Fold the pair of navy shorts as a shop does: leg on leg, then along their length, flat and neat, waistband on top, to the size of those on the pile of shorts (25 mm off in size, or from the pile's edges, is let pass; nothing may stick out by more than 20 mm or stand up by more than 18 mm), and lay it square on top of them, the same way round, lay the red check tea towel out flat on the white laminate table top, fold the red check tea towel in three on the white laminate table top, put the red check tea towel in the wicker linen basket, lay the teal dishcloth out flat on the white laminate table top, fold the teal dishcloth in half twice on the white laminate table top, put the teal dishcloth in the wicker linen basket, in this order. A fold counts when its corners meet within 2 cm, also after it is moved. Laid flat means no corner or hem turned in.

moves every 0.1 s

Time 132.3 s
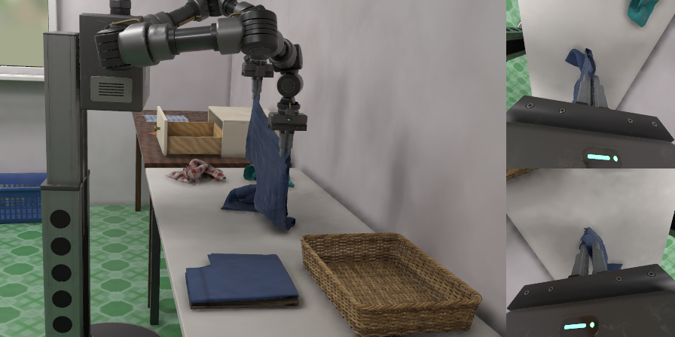C514 R535597683500600501402500479009e508505632 L511568787499600500597501525003e468481827

R507487501 L507486503
R506488501 L506488502
R505488501 L505488502
R504490500 L504489501
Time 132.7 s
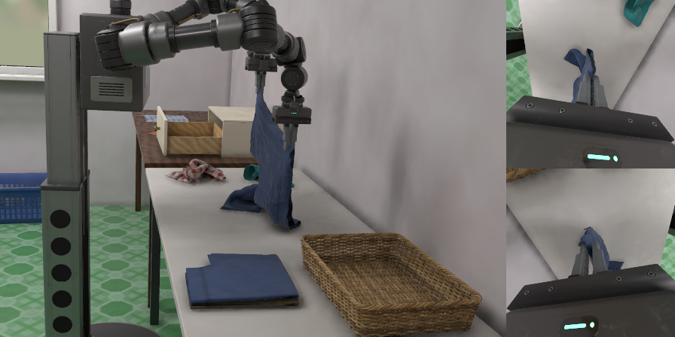C514 R538592684500600500402500479009e508502634 L514563788499600500597501525003e467478825

R504491500e498489505 L504491501
L503495501
R500498500
hold
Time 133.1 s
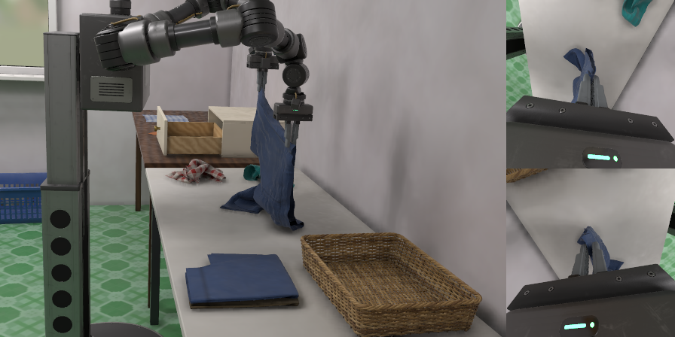C514 R538589684500600500402500479009e507499635 L516560788499600500597501525003e467477824

hold
hold
hold
hold
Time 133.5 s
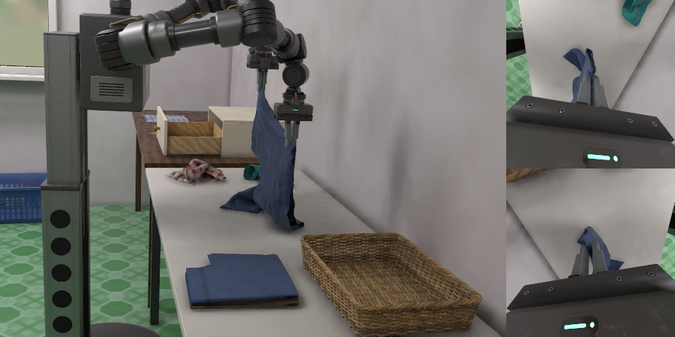C514 R538589684500600500402500479009e507499635 L516560788499600500597501525003e467477824

hold
hold
hold
hold
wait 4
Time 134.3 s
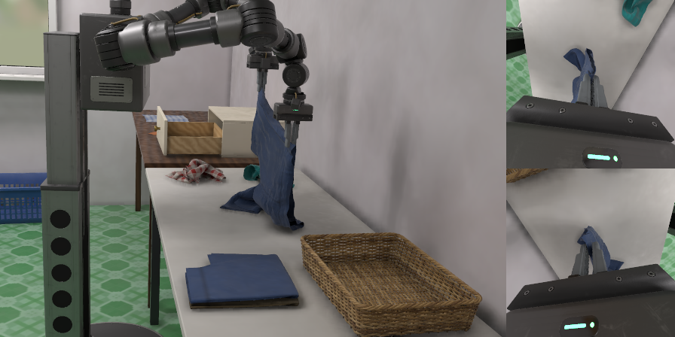C514 R538589684500600500402500479009e507499635 L516561788499600500597501525003e467477824

R502497500 L501497501501500499500
R503495500500500499500 L502495501501500498500
R504492500500500497500 L504492501501500497500
R505490500500500496500 L505491502501500497500
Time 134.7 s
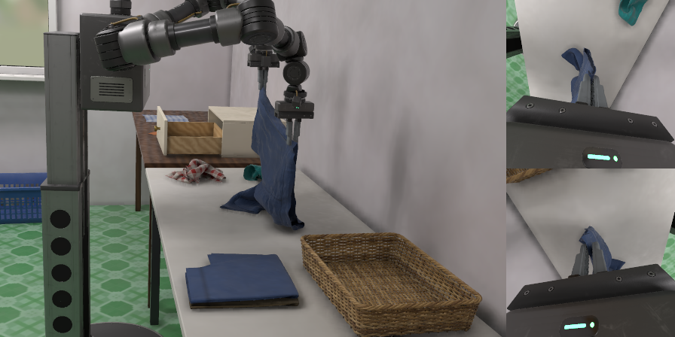C514 R540587684503600501402503479009e507498635 L517558789503600501597497525003e467476824

R507487501501500496500 L507489502501500496500
R508486502501500496500 L508487502501500496500
R510485502501500495500 L509485503501500495500
R511484502501500495500 L510484503502500495500
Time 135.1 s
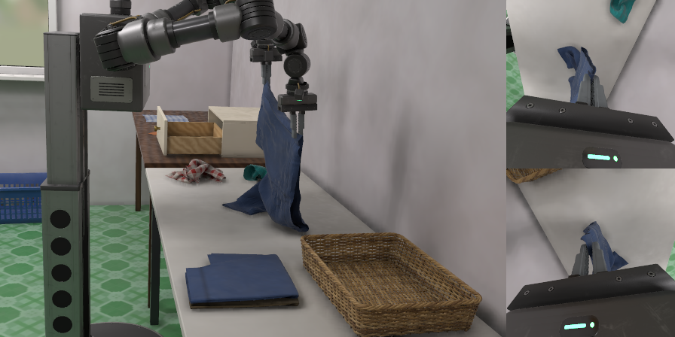C514 R544581685509600502403510479009e506495634 L521553790509600502596491525003e465474824

R511482502501500494500 L511483503502500494500
R511480502501500494500 L511482503502500494500e494489497
R512479502501500494500 L511482504502500494500e494489497
R513479502501500493500 L512481504502500493500e495490497
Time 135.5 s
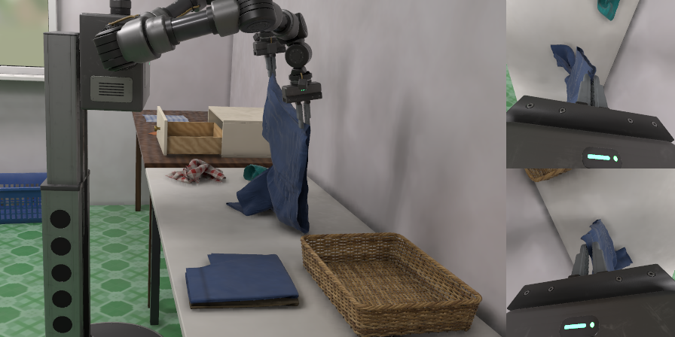C514 R549573686518598504404518479009e505491634 L526546791518598504595482525003e463470823

R513478502502500493500 L513480504502500493500
R513478502502500493500 L514480504502500493500
R514478502501500493500 L513479503502500493500
R513479502501500493500 L513480503502500493500
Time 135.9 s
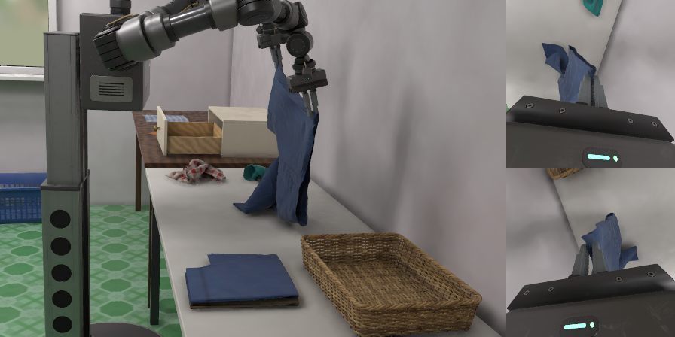C514 R555564687528596506406528480009e503486633 L532537792528596506593472524003e461466822

R513479502501500493500 L513480504502500493500
R513478502502500493500 L512480504502500493500
R512478502502500493500 L512480504502500493500
R512480502501500494500e495489501 L512481504502500494500
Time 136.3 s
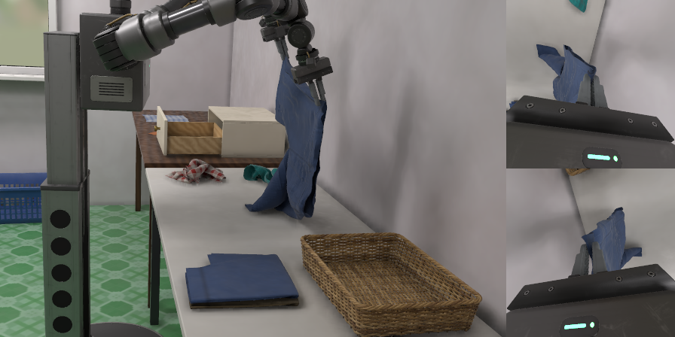C514 R560555688537592509410538480009e501482632 L537529794537593508590462523003e460464821

R512481502501500494497e495489502 L511482503502500494500
R511482502501500494500 L510483503502500494500
R509483501501500495500 L509485503502500495500
R508484501501500495500 L508486503501500495500
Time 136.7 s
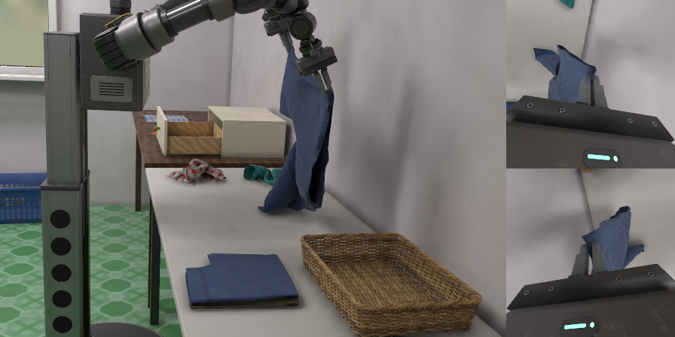C514 R565547689544589510413545481009e499479633 L542522795544589510587455522003e459462819

R508487500501500496500 L507488502501500496500
R507489500500500496500 L506489502501500496500
R505491501500500497500 L505491502
R503494501500500498500 L503494502501499498500
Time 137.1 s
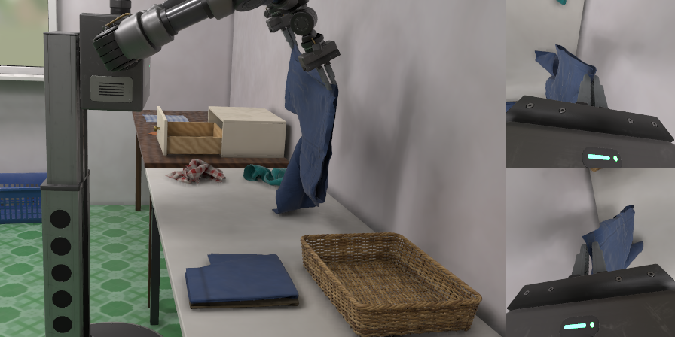C514 R568543690548587511415549481008e499477633 L544518795548587510584451522003e458461819

R501496500 L501497501
hold
R500500499
hold
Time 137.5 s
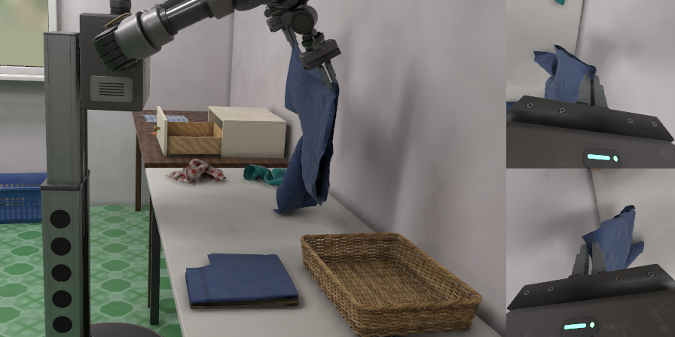C514 R568542690549587511415550481008e498477633 L545518795549587511584450522003e458461819

hold
hold
hold
R505500501500500499500 L505498502501500499500
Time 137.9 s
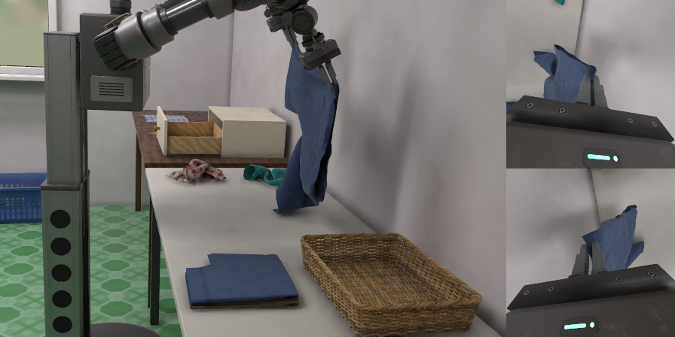C514 R568542690549587511415550481008e498477633 L545518795549587511584450522003e458461819

R512499502501500498500 L512498504501500498500e503499495
R516500503501500497500 L516498504501500497500
R516500503500501497500 L516498504501500497500
R516500503500500497500 L516498504501500497500
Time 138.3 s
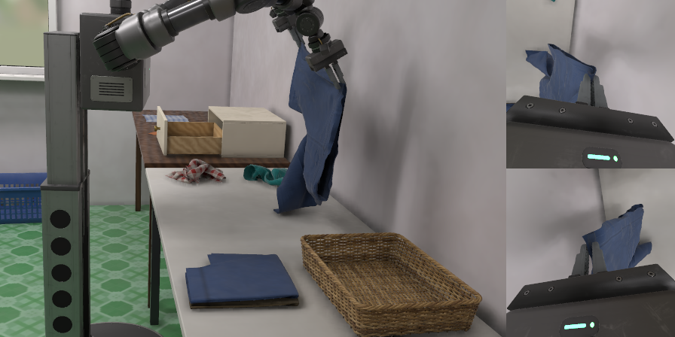C514 R574542691552585512417553482008e500478636 L551517797552585511582447522003e460461816

R516499503501500497500 L515498505501500496500
R515500503501500496500 L515498505501500496500
R515499502501500496500 L514497504502499496500
R514499502500500496500 L513498504502499496500
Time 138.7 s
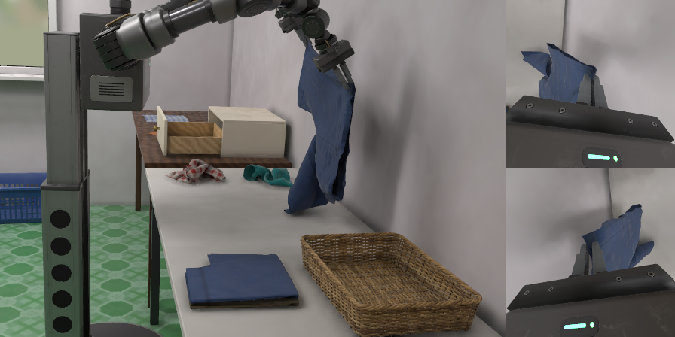C514 R582542693556582513420558482008e501480638 L558516798556582513579442521003e463463815

R513499502500501496500 L512498503501500496500
R511500502501501495500 L511499503501500496500
R509500502501500495500 L509499504502500495500
R507499501501500495500 L507499503502500495500
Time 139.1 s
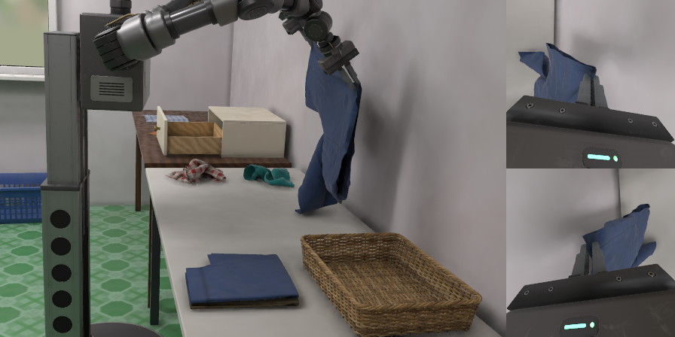C514 R586541694561578514424563483008e502482639 L563516799561578513576438520003e464464815

R505499500501500496500 L505498501501500495500
R502501499501500497500 L501499501
R498503499500500499500 L498502501
R494506497499500501500 L493506499500500501500
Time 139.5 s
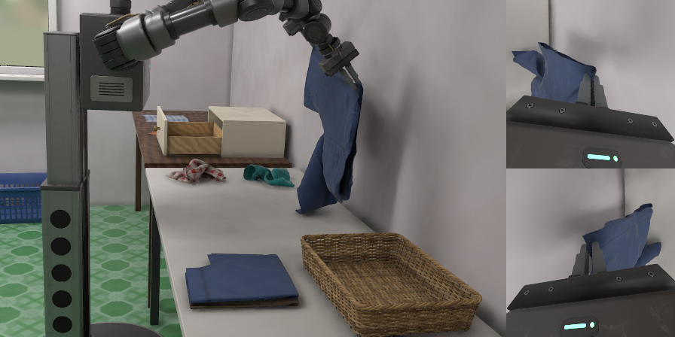C514 R587542694564575514426566484008e502483638 L564516799564576514573435519003e464465816

R489510496499500502500e499498496 L489509498500499503500
R484515496499500503500 L484513497500499503500
R481518494499501504500 L480516496500500503500e493500508
R479521494499501504500 L478518496499500504500e493500510
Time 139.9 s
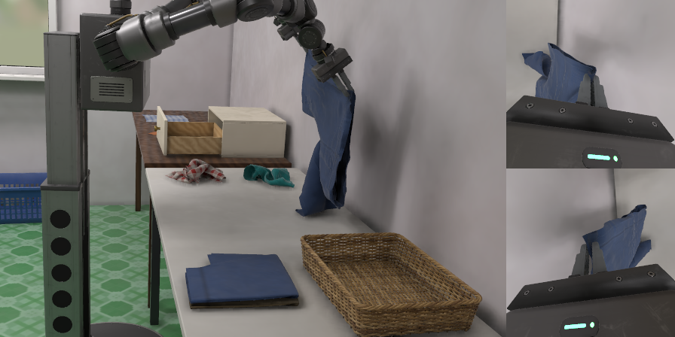C514 R581547693561578513424563483008e502483635 L558521798561578514575437520003e462465819

R477523494499500504500 L477520496499500504500e494502510
R477523494499500504500 L477522496499500504500
R477525494499500504500 L477523495499500504500
R479524494499500505500 L478521495499500505500
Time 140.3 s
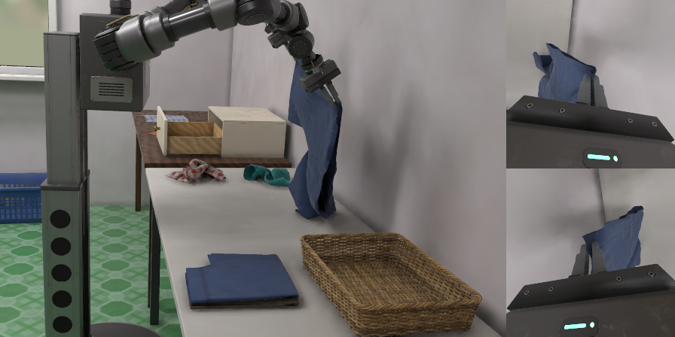C514 R571558691557581513420558483008e502486631 L548531796557582512579442521003e460467823

R481521495498500505500 L480519496499500506500
R488513496499500504500 L487512498
R494506498
hold
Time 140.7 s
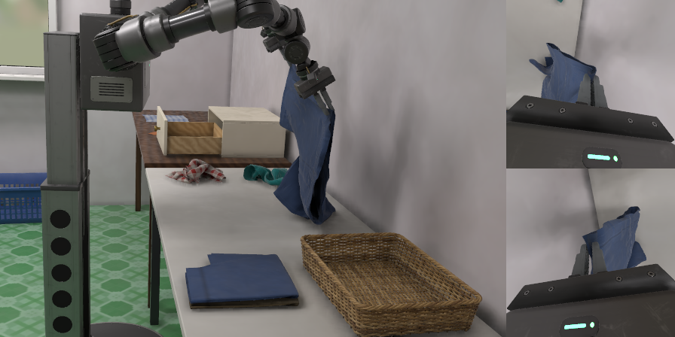C514 R567562690553584512418554482008e503488629 L544535795553584511581446521003e460468825

hold
R491510497499500503500 L491509498500499503500
R483520495498500505500 L483518496499499506500
R480525494498500507500 L479523496499500507500
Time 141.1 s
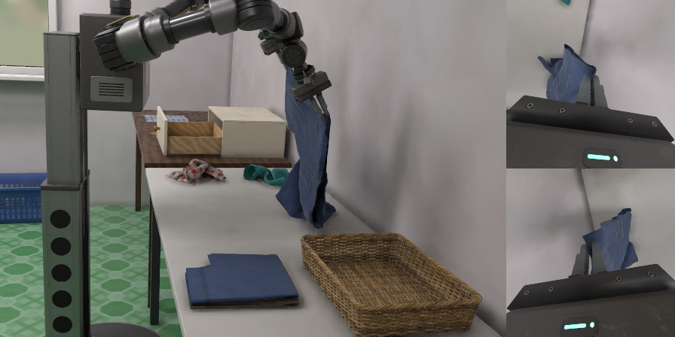C514 R563567689549586511416550481008e503489629 L540540794549587510584450522003e460469825

R480525494498500507500 L479524496499500507500
R479525495498500507500e502507499 L479524496499500507500e501504503
R479525495498500507500 L479524496499500507500
R480525495498501506500 L479523496499500507500
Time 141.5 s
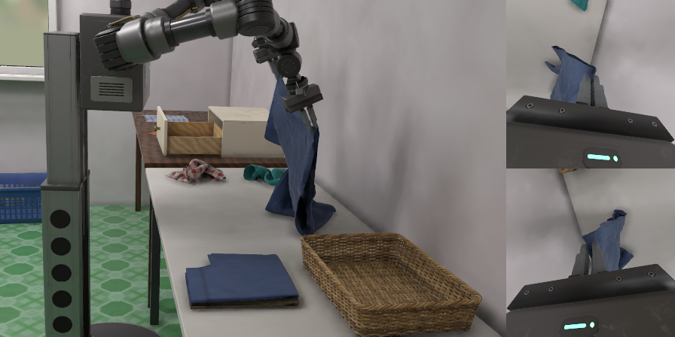C514 R555578687541591509411542480008e504493628 L532550792541591509588458523003e461471827

R480525495498501506500 L480524496498500507500
R482524495498500506500 L482523496499500506500
R483524495498500506500 L482523496499500506500
R483524495499500506500 L482523496499500506500
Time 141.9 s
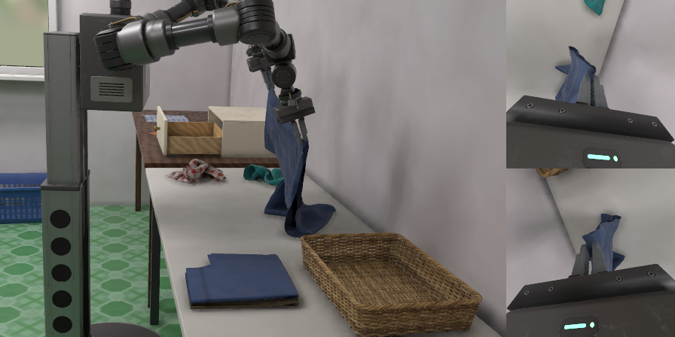C514 R548588686533594507408534480008e506498628 L524559791533594507591466523003e462475829

R484523496499500506500 L483522496499499505500
R485523496499500505500 L484522497499500505500e503507502
R485522496499500504500 L485521497499500505500
R485521496499500504500e502509501 L485521497499500504500
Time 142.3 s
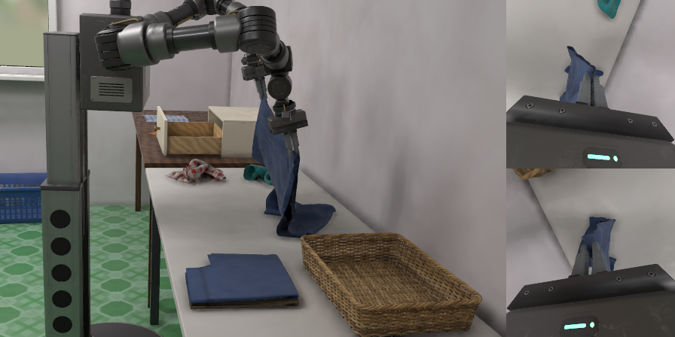C514 R542596685528596506406528480008e507504627 L519567789527596506593472524003e464479830

R487520496499500504500 L486520497500500504500
R488520497498500504500 L487519498499500504500
R488519497499500504500 L487518498499500504500
R489518497499500503500 L488517498499500504500
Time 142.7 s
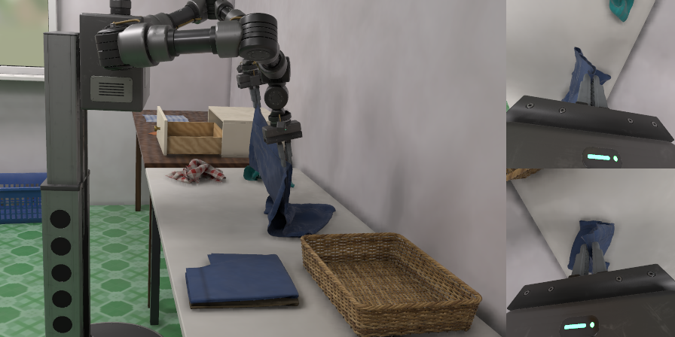C514 R537605683521598505405522479009e508508628 L513577788521598504595478524003e466483831

R490518497499500503500 L489517497500500503500
R491516497499500503500 L490516497500500503500
R491515497499500503500 L490515498499500503500
R492514497499500503500 L491514498499500503500
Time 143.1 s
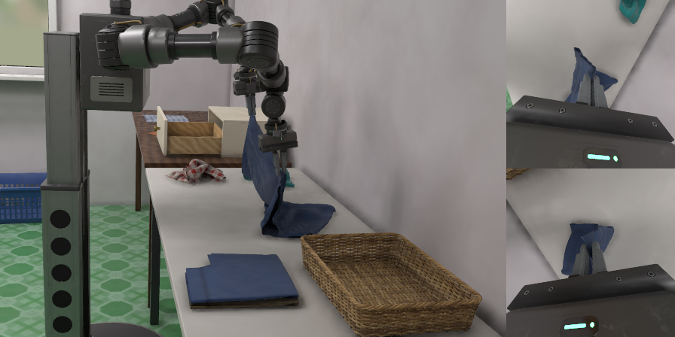C514 R533612682517598504404518479009e509513628 L509584787517598503595483525003e468488831

R492514498499500503500 L492514499500500503500
R493513498 L492513499500500503500
R495511498500500502500 L493510499
R496506498 L496506499500500501500
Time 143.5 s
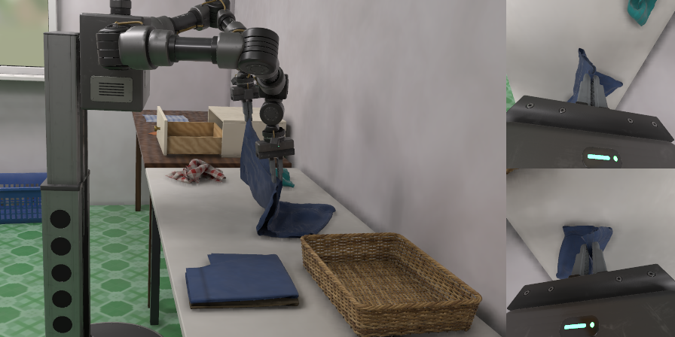C514 R530617682514599503403514479009e509517629 L506589787514599503596486525003e469491831

hold
hold
hold
R500500500
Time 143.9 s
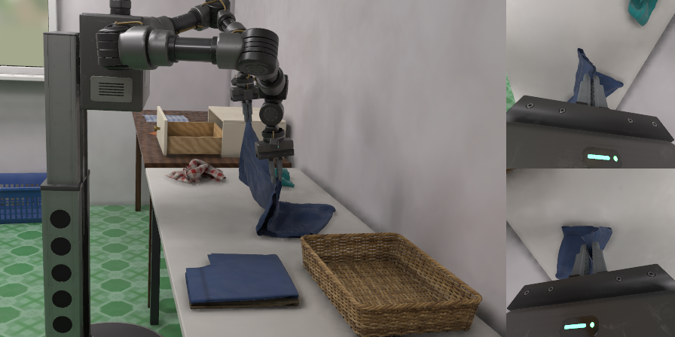C514 R530617682514599503403514479009e509517628 L506589787514599503596486525003e470492831

hold
hold
hold
hold
